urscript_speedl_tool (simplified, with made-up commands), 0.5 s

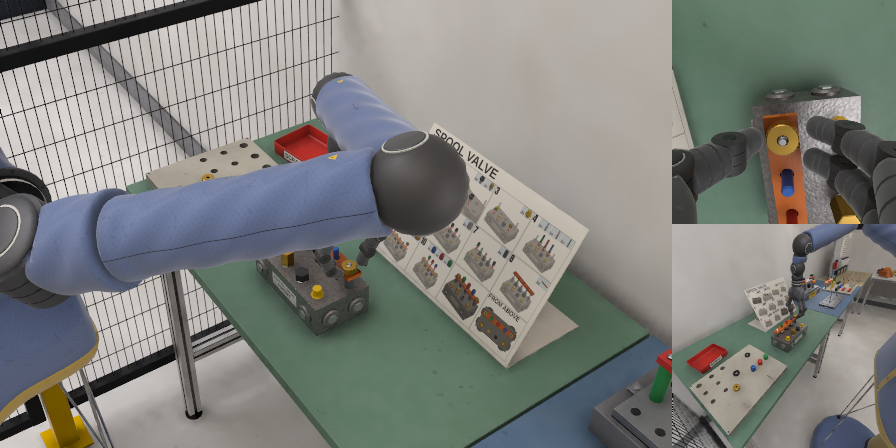R 22 1061 1198, 0 100 1, -91 0 -42, 35, tips 0 -29 176, 15 28 178, -15 28 178. Base. Camera 1174, 0 63 78, 100 0 0

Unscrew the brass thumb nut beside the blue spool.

speedl(in_tool([-0.041, 0.074, -0.001, 0.00, 0.00, 0.00]), a=5)
rq_move(196)
set_thumb([0.000, 0.003, 0.000])
set_index([0.000, 0.000, 0.000])
set_middle([0.000, 0.000, 0.000])
set_base([0.000, 0.000, 0.000])
